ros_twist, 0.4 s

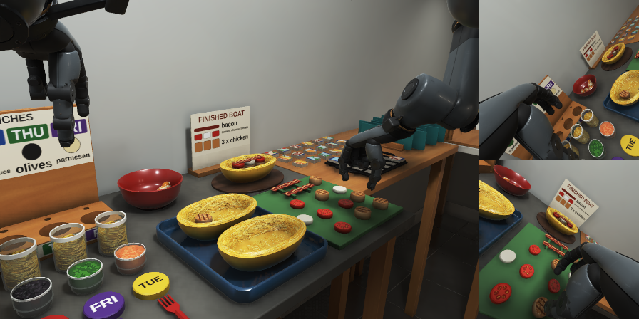R 340 -211 108, 3 -1 -100, 97 -22 3, 28, tips 17 16 124, 26 77 125, 6 44 74, -13 40 66. L 480 336 299, 16 -8 -98, -86 48 -17, 75, tips 17 -1 124, 28 -93 125, 6 -92 125, -13 -40 66. Base. Camera 15 506 392, 66 -68 -31, -72 -70 1

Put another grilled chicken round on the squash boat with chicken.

right_twist: {linear: {x: -0.023, y: -0.039, z: -0.077}, angular: {x: 0.00, y: 0.00, z: 0.00}}
right_gripper: {position: 0.028}
right_thumb: {thumb_x: 0.000, thumb_y: 0.000, thumb_z: 0.000}
right_index: {index_x: 0.000, index_y: 0.000, index_z: 0.000}
right_middle: {middle_x: 0.000, middle_y: 0.000, middle_z: 0.000}
right_ring: {ring_x: 0.000, ring_y: 0.000, ring_z: 0.000}
left_twist: {linear: {x: 0.000, y: 0.000, z: 0.000}, angular: {x: 0.00, y: 0.00, z: 0.00}}
left_gripper: {position: 0.075}
left_thumb: {thumb_x: 0.000, thumb_y: 0.000, thumb_z: 0.000}
left_index: {index_x: 0.000, index_y: 0.000, index_z: 0.000}
left_middle: {middle_x: 0.000, middle_y: 0.000, middle_z: 0.000}
left_ring: {ring_x: 0.000, ring_y: 0.000, ring_z: 0.000}
cmd_vel: {linear: {x: 0.000, y: 0.000}, angular: {z: 0.000}}
